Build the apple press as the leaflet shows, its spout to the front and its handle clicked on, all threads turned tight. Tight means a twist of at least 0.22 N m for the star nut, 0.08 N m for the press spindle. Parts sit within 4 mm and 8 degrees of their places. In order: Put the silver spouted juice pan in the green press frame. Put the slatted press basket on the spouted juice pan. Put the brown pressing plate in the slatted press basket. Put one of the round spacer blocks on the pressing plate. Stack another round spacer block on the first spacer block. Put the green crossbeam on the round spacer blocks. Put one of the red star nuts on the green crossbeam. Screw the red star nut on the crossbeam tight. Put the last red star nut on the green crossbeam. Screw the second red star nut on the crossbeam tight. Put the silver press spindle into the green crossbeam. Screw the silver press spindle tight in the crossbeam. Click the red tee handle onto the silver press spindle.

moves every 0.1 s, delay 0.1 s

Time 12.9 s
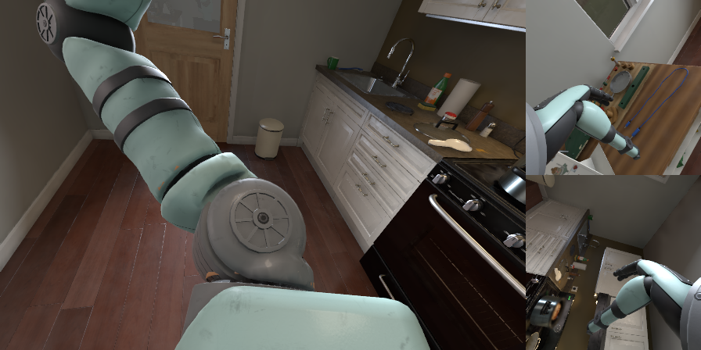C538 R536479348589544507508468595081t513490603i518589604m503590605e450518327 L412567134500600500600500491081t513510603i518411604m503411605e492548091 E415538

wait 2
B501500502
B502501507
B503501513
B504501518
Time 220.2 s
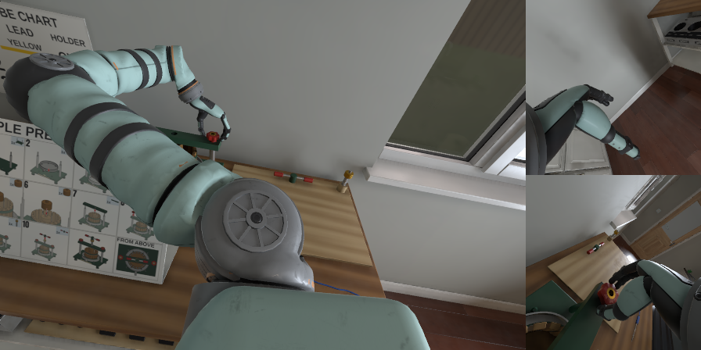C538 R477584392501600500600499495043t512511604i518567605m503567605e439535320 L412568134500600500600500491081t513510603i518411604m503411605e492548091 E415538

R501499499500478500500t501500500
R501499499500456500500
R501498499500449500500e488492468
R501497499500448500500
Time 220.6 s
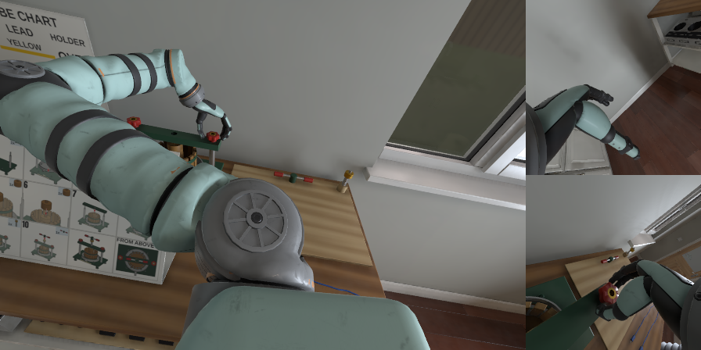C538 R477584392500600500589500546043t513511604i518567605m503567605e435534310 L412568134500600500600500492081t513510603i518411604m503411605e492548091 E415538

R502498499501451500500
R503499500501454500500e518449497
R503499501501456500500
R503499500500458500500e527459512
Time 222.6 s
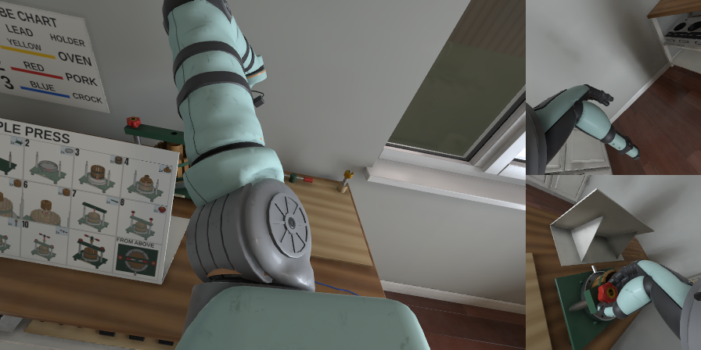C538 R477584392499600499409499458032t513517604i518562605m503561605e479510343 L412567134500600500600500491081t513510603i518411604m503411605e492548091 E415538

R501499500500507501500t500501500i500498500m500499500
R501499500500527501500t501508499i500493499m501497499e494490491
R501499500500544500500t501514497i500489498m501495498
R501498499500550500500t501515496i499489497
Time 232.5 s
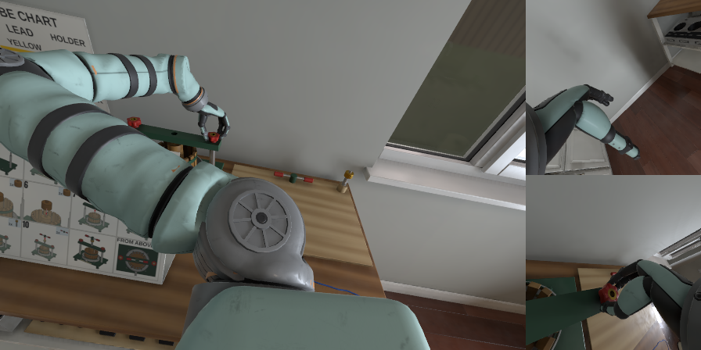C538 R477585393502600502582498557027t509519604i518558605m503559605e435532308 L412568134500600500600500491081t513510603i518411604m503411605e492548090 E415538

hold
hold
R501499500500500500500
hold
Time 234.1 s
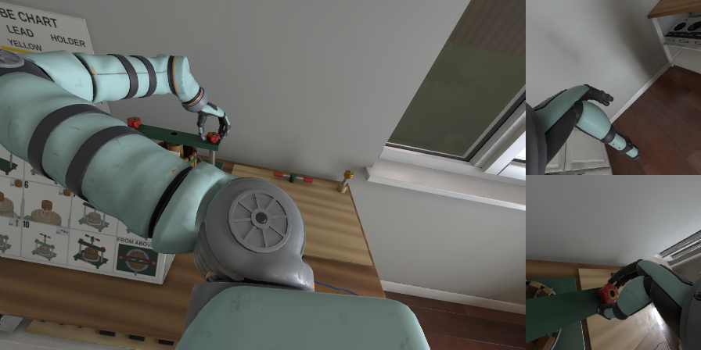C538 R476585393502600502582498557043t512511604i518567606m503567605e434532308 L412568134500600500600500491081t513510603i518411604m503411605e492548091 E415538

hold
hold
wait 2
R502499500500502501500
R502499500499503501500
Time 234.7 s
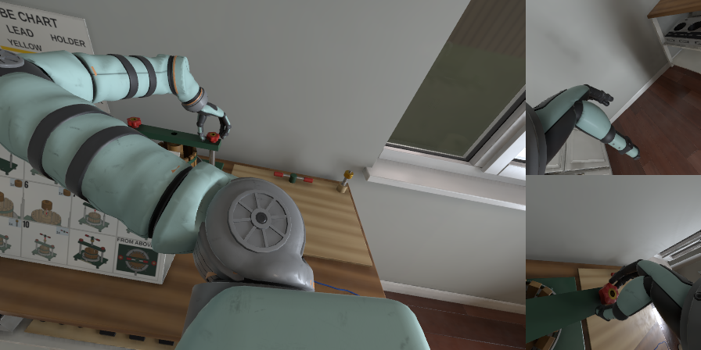C538 R476585393501600502583498556044t513511604i518567606m503567605e435532309 L412568134500600500600500491081t513510603i518411604m503411605e492548091 E415538

hold
R501499501
hold
hold
R502490500
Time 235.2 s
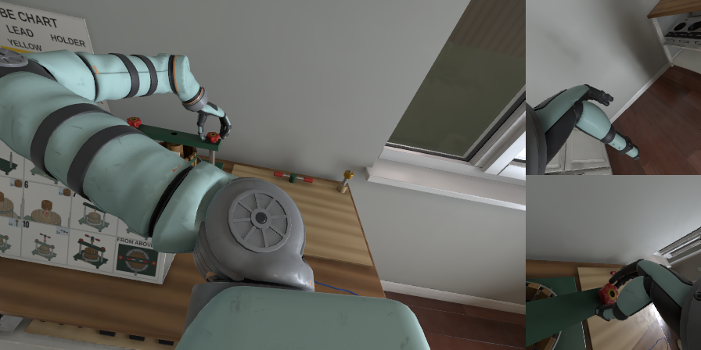C538 R477585393501600501583499555044t513511604i518567606m503567605e435532309 L412568134500600500600500491081t513510603i518411604m503411605e492548091 E415538

R505476499m501501500
R518475500500499500500
R536486504500496500500e510483512
R547497507500494500500e515481519
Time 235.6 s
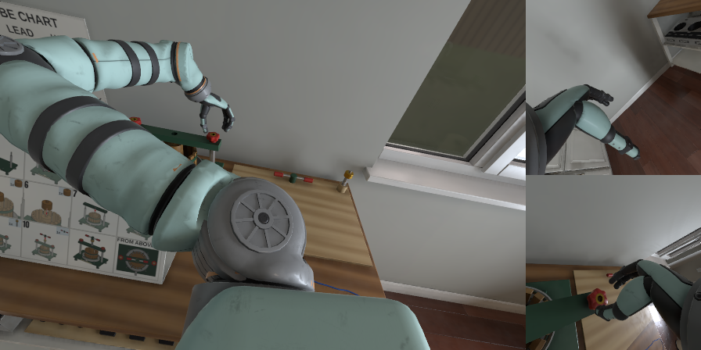C538 R480577393501600501583499556044t513511604i518567606m504568605e436528310 L412568134500600500600500491081t513510603i518411604m503411605e492548091 E415538

R551503507500493500500e519482524
R552505507500493500500e522483526
R552505507500493500500
R551505507500493500500
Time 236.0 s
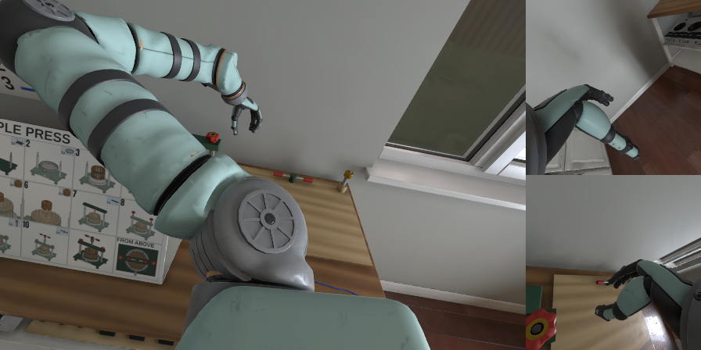C538 R501578396500600500577500564044t513511604i517567606m504568605e445519320 L412568134500600500600500491081t513510603i518411604m503411605e492548091 E415538

R551505507501494500500
R552505507501494500500
R552505507500493500500
R552505506500493500500e547486523
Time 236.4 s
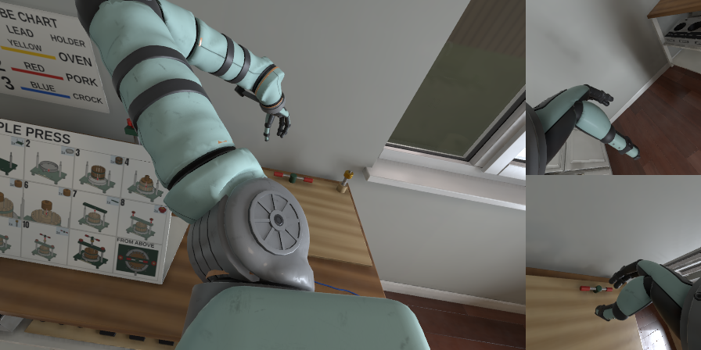C538 R527581399500600500569500572044t513511604i517567606m504568605e466510336 L412568134500600500600500491081t513510603i518411604m503411605e492548091 E415538

R552505506501494499500
R551505507501494499500
R551505507501493500500
R551505507501493500500
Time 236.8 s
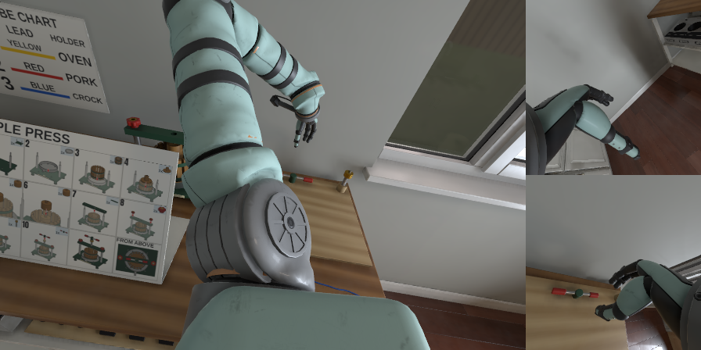C538 R549584402500600499561500579044t513511604i517567606m504568605e486510346 L412568134500600500600500491081t513510603i518411604m503411605e492548091 E415538

R551504507501493500500
R551504507501493500500
R551504507501493500500
R552504508501494500500
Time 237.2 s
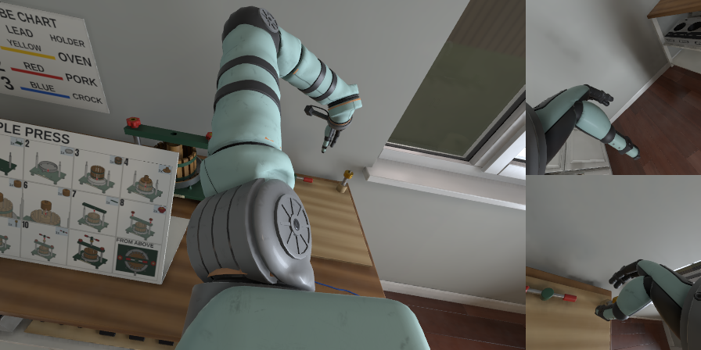C538 R569587405500600499554501584044t513511604i517567606m504568605e499516352 L412568134500600500600500491081t513510603i518411604m503411605e492548091 E415538

R552505508501494500500
R546512506501494500500
R536522504501495500500
R524527503502497499500
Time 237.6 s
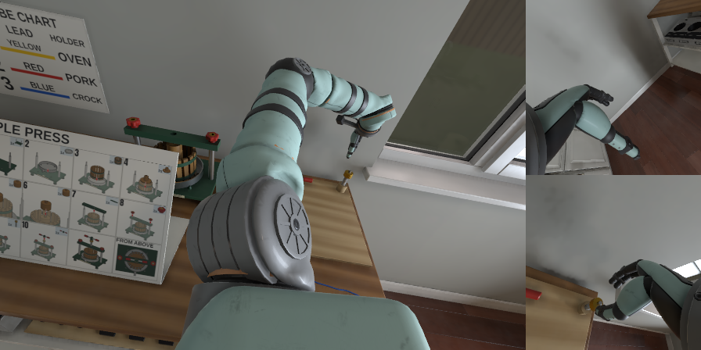C538 R593592408500600498544502590044t513511604i517567606m504568605e523536355 L411568134500600500600500491081t513510603i518411604m503411605e491548090 E415538

R511526502
R503517501501499500500
R500505500
hold
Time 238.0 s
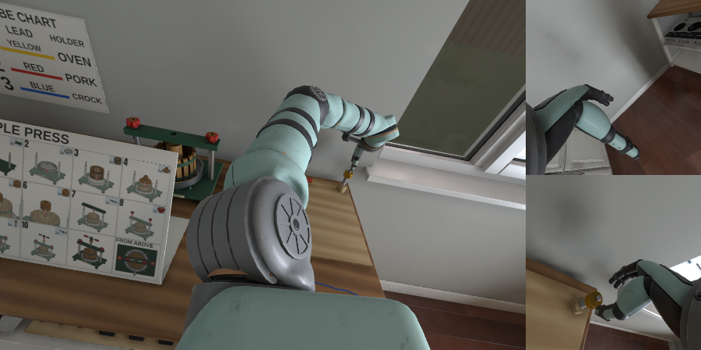C539 R597602409500600499542501591044t513511604i517567606m504568605e527541355 L411568134500600500600500491081t513510603i518411604m503411605e491548090 E415538

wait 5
R500498499
hold
hold
hold
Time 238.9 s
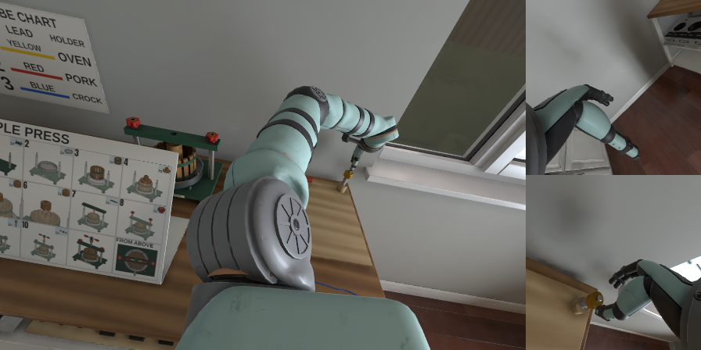C538 R597602409500600500542500591044t513511604i517567606m504568605e527541355 L411568134500600500600500491081t513510603i518411604m503411605e491548091 E415538

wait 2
R500510500
R500521500
R501522500
R501519500
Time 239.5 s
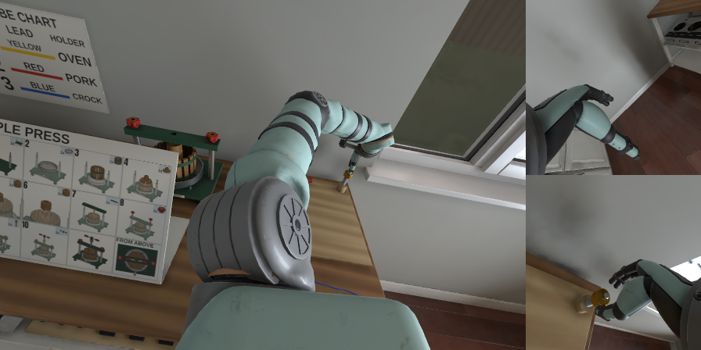C538 R597610409500600500542500591044t513511604i517567606m504568605e529544354 L411568134500600500600500491081t513510603i518411604m503411605e491548091 E415538

R500511499
hold
hold
hold
Rt500505500i500495500m500495500
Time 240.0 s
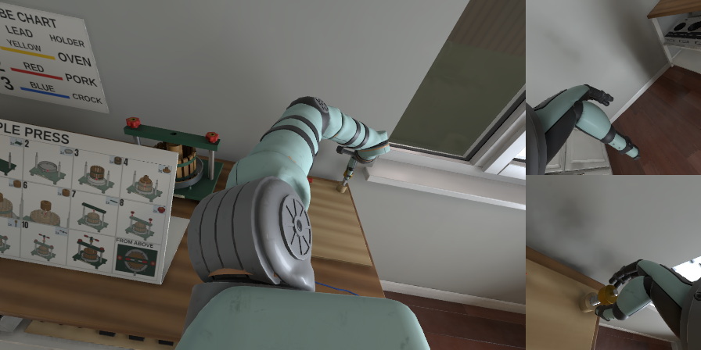C538 R597613409500600500542500591044t513511604i517567606m504568605e529545354 L411568134500600500600500491081t513510603i518411604m503411605e491548091 E415538

hold
Rt500505500i500495500m500495500
Rt500504500i500494500m500495500
Rt500504500i500494500m500495500
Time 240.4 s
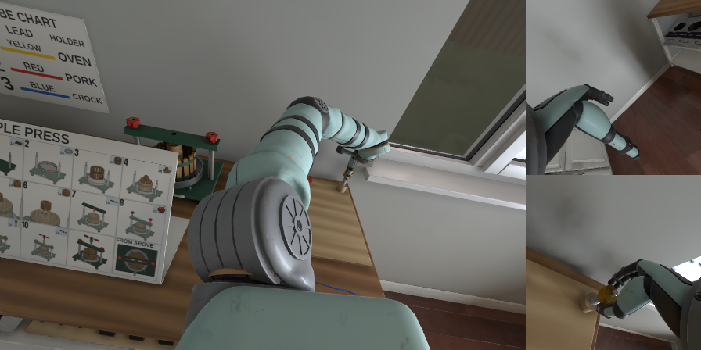C538 R597613409500600500542500591033t513516604i517562606m504562605e529545354 L411568134500600500600500491081t513510603i518411604m503411605e491548090 E415538

Rt500504500i500494500m500495500
Rt500504500i500493500m500495500
Rt500504500i500498500m499495500
Rt500499500m499495500
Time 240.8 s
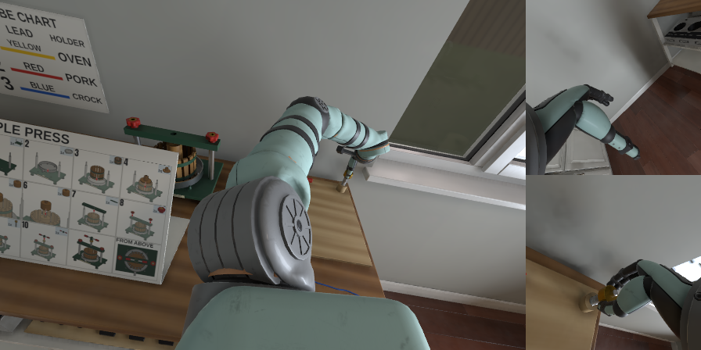C538 R597613409500600500542500591026t513518605i518557606m504557606e529545354 L411568134500600500600500491081t513510603i518411604m503411605e491548091 E415538

Rt500502500i500496499m500499500
Rt500508498i500491498m500498499
Rt501516496i500488497m501497498
Rt501517496m500496498
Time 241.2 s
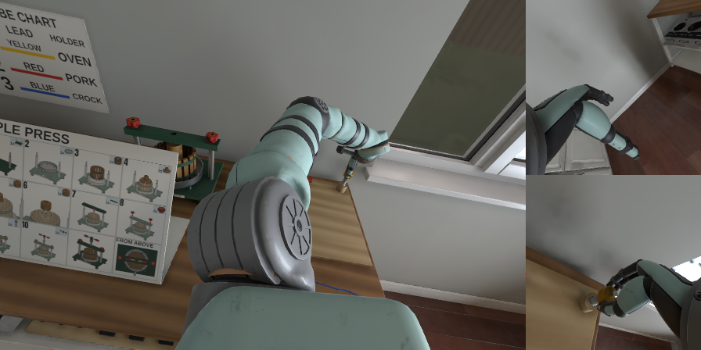C538 R597613409500600500542500591024t513518605i518555606m503555606e529545354 L411568134500600500600500491081t513510603i518411604m503411605e491548091 E415538

Rt501513497i499491497m500497498
Rm500497499
hold
hold
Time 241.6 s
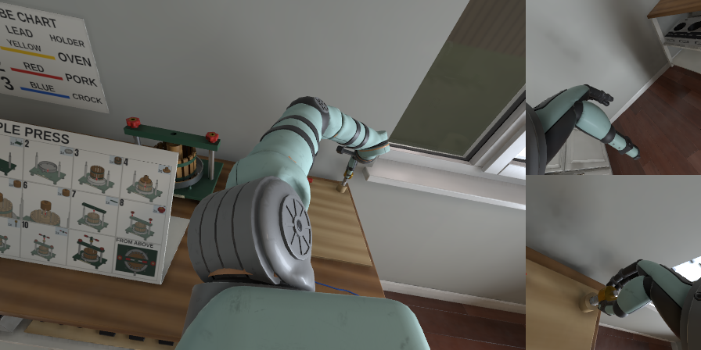C538 R597613409500600500542500591023t513519604i518555606m503556605e529545354 L411568134500600500600500491081t513510603i518411604m503411605e491548090 E415538

R501483500
R499468499
R491461498500496500500
R481462497500492500500t501514497i500489497m500496499
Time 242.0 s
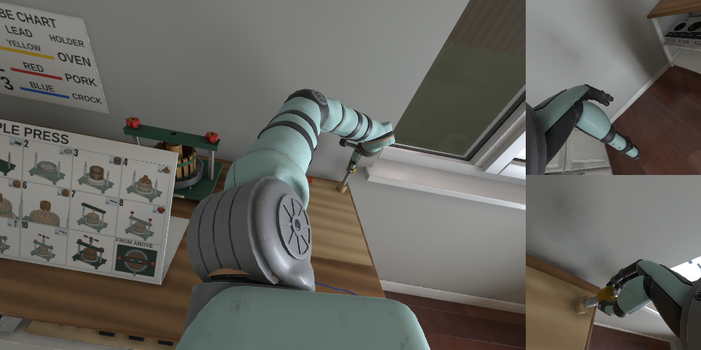C539 R595602408500600500540500592023t513519604i517555606m503556605e526540355 L411567134500600500600500491081t513510603i518411604m503411605e491548090 E415538

R472469497500487500500t501516496m500495498
R464477496500483500500t501518495i500487496
R461480496500482501500
R461481496499482501500
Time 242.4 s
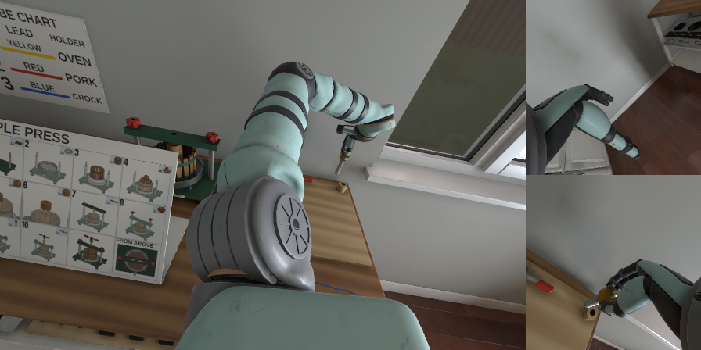C539 R581591407501600501518499598023t512520604i519554606m503555605e515529355 L411568134500600500600500492081t513510603i518411604m503411605e491548090 E415538

R461481496499482501500m501495498
R461481495499482501500
R461480495500481501500
R461480496500481501500
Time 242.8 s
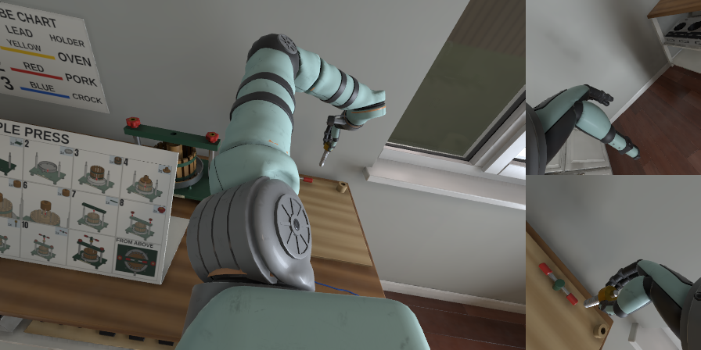C539 R563584405501600501490499600023t512520604i519554606m504556605e505520353 L411568134500600500600500492081t513510603i518411604m503411605e491548090 E415538

R461481496499482500500t503517496
R462481495499482500500
R462481495499481501500
R462481496500481501500e485482489
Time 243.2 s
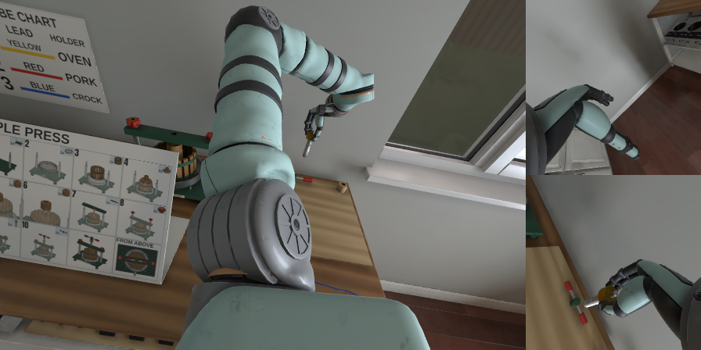C538 R546576404501600500463500593023t513520604i519554606m504556605e496513350 L411568134500600500600500492081t513510603i518411604m503411605e492548090 E415538

R462482496500482501500
R463482496499482501500
R464483496499482501500
R465484496500482501500
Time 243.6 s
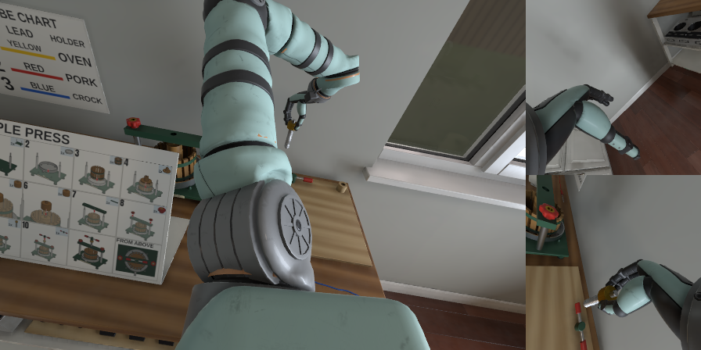C538 R529569402501600500440500580023t513520604i519554606m504556605e489506345 L411568134500600500600500491081t513510603i518411604m503411605e491548090 E415538

R466486496500481501500
R467486496500481501500
R467487496499482501500
R468488496499482500500
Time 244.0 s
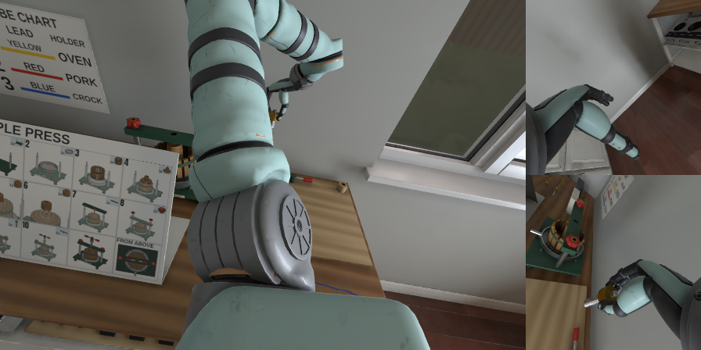C538 R514564401500600500420500560023t513520604i519554606m504556605e485502340 L412568134500600500600500491081t513510603i518411604m503411605e492548090 E415538

R465488496500482500500
R461487496500482501500
R456488496500483501500
R452489495500483501500
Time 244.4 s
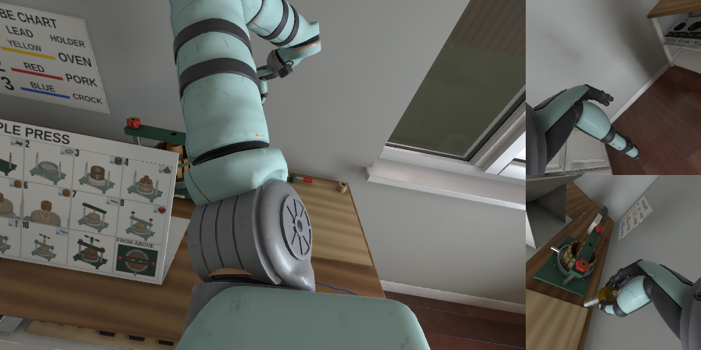C538 R499560399500600500408500539023t513520604i519554606m504556605e481500337 L412568134500600500600500491081t513510603i518411604m503411605e492548090 E415538

R452491494500482501500t503517495i498487496
R454493494500482500500
R456496496500483500500
R457499496500482501500e494501497
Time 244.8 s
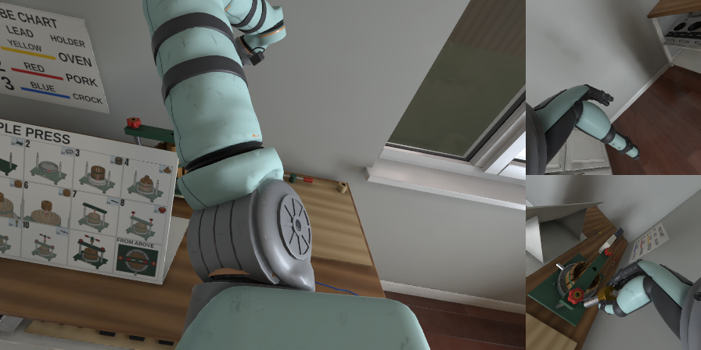C538 R477557397501600500401501512023t514520604i518555606m504555605e475499332 L412568134500600500600500491081t513510603i518411604m503411605e492548091 E415538

R459500496500482501500
R460500495500482501500
R461501495500482501500
R464504496500484501500
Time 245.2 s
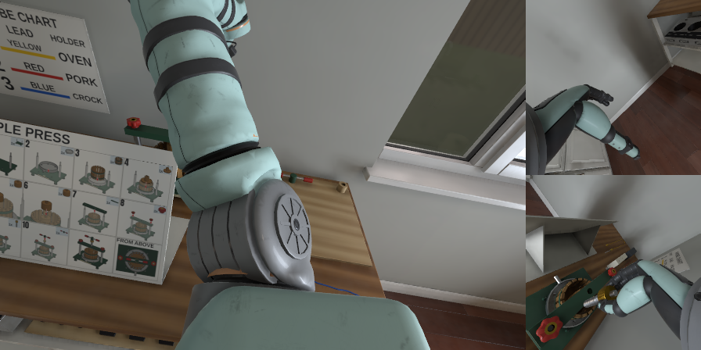C538 R456558395501600500402501481023t514520604i518555606m504555605e471501332 L412568134500600500600500491081t513510603i518411604m503411605e492548090 E415538

R476512498500490501500
R488517499500495501500
R497511499
R501502499
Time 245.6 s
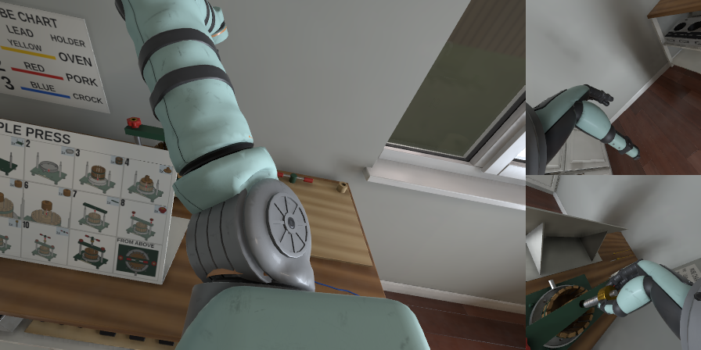C538 R448564394500600500404500471023t514520604i518555606m504555605e469505334 L412568134500600500600500491081t513510603i518411604m503411605e492548090 E415538

hold
hold
hold
Rt500517495
hold
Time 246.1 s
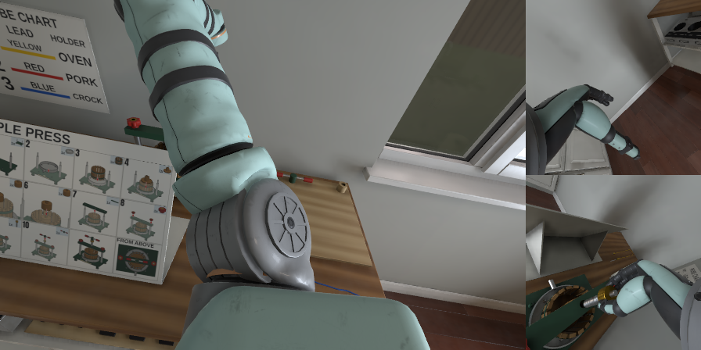C538 R448565394500600500404500471023t514520604i518555606m504555605e468506334 L412568134500600500600500491081t513510603i518411604m503411605e492548090 E415538

hold
hold
hold
hold
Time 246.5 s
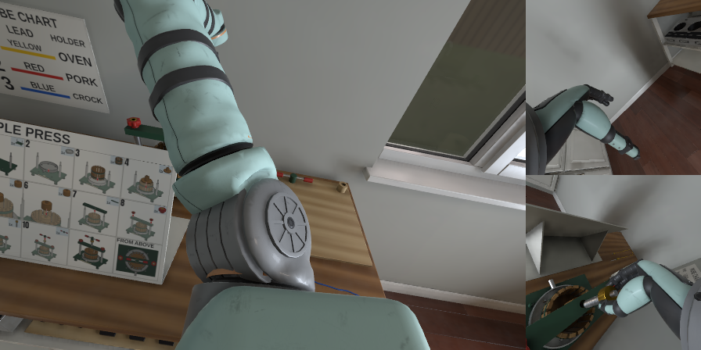C538 R448565394500600500404500471023t513520604i518555606m504555605e468506334 L412568134500600500600500491081t513510603i518411604m503411605e492548090 E415538

R501503498
R501508497
R501508498
R501505499
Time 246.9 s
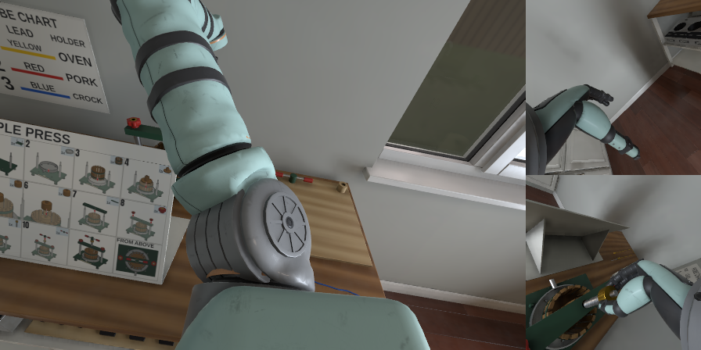C538 R448568394500600500404500471023t513520604i518555606m504555605e467507334 L412568134500600500600500491081t513510603i518411604m503411605e492548090 E415538

R501502499
hold
hold
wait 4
R501500500500521500500t502519495i499485495m500494498
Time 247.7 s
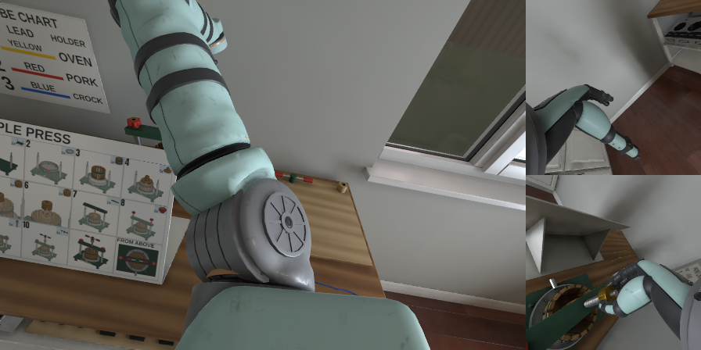C538 R448569394500600500404500471023t513520604i518555606m504556605e466507334 L412568134500600500600500491081t513510603i518411604m503411605e492548091 E415538

R500500500500542500500
R500499500500548500500t502520494i499484494e472494467
R500499500500549500500
R501500500500549499500
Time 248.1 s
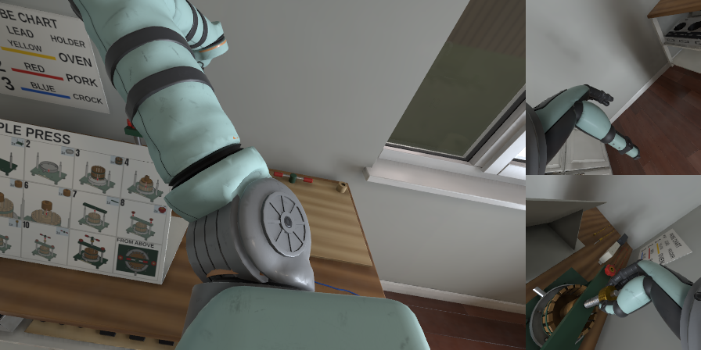C538 R448569394500600500404500529022t512520604i518555606m503556605e455505321 L412568134500600500600500492081t513510603i518411604m503411605e492548091 E415538

R501499500500549499500
R501499500500549500500e469518464
R501499500501549500500
R501499500501550499500
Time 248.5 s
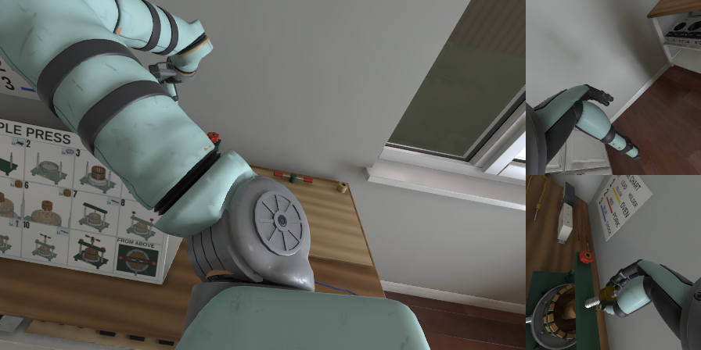C538 R448569394500600499442500582022t512520604i518555606m503556605e445509309 L412568134500600500600500492081t513510603i518411604m503411605e492548091 E415538

R501499500500550499500
R501499500500549500500t504519494m501493497
R501499500501549500500
R501499500501549499500
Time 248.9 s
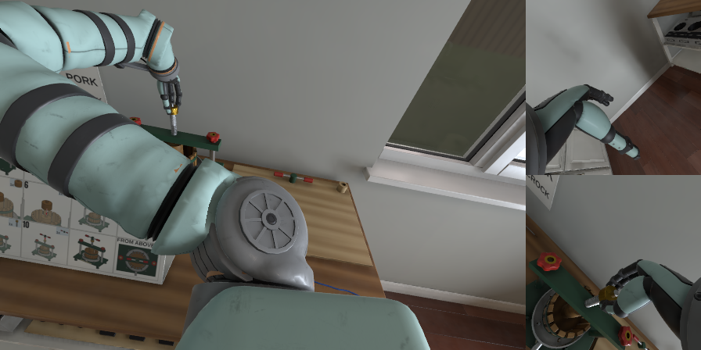C538 R448569395499600499523501597022t512521604i518555606m504556605e434527300 L412568134500600500600500491081t513510603i518411604m503411605e492548090 E415538

R501499500500549499500
R501499500500549500500
R501499500501549499500
R501499500500549499500
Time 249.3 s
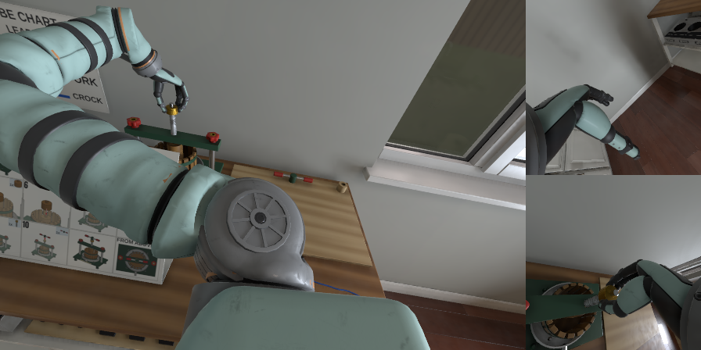C538 R448569395499600499578501563022t513521604i518555606m504556605e433534306 L412568134500600500600500491081t513510603i518411604m503411605e492548091 E415538

R501500500500546500500t502514496i499488496m500495498
R501499500501530500500t501505499i499496499m500498500
R501499500500513500500t500499500i500501500m500501500
R500499500t500499500m500501500
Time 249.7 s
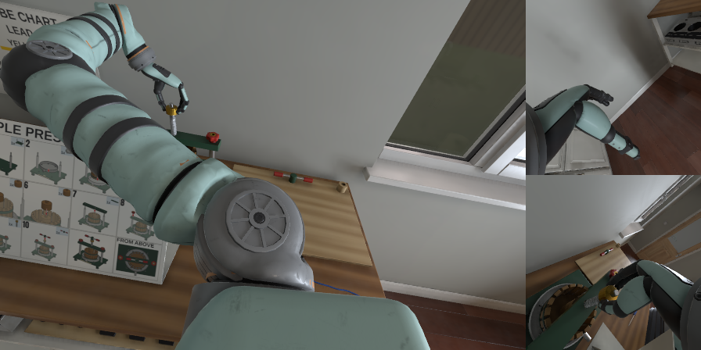C538 R448569395500600500600500505023t513520604i518555606m504556605e440532320 L412568134500600500600500491081t513510603i518411604m503411605e492548090 E415538

Rt500498500i500502500m500502500
Ri500502500m500502500
Rt500496500i500506500m500505500
Rt500497500i500506499
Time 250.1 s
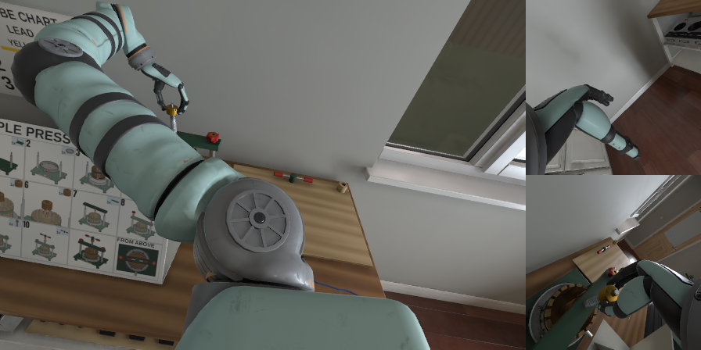C538 R448570395500600500600500502029t513518604i518559606m504560605e441531322 L412568134500600500600500491081t513510603i518411604m503411605e492548091 E415538

Rt500498500i500504499
Rm500501500
hold
Ri500499500e501497501
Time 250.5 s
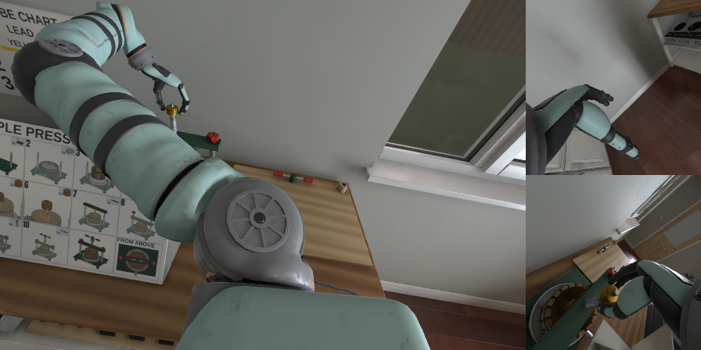C538 R448569395500600500600500502035t512516604i518563605m504563605e441531322 L412568134500600500600500491081t513510603i518411604m503411605e492548091 E415538

R502499499
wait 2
R502499500
hold
R501499500500489500500
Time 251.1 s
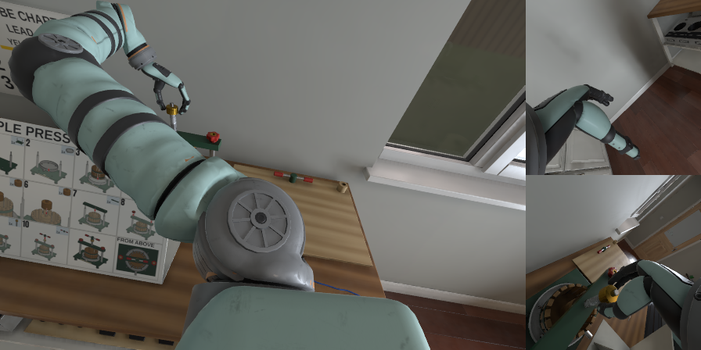C538 R449569395500600500600500502035t512516604i518562605m504563605e442530322 L412567134500600500600500491081t513510603i518411604m503411605e492548091 E415538

R500499499500469500500
R500498498500456500500e479509461
R500497498500452500500
R501498499501451500500
